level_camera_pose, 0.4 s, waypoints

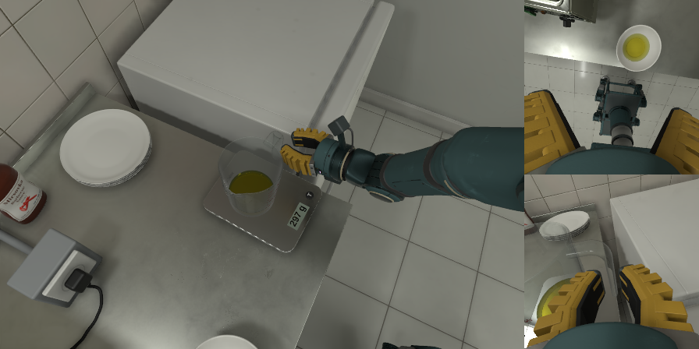R 70 605 369, -79 33 52, 55 0 84, 19. L -66 359 -137, 0 100 0, 44 0 90, 87. Camera 1531, 1 89 45, 100 -1 0
R517651342421533552555500584019 L483590216500600500544500590087

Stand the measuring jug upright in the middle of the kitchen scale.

R528644342429552547555500583059
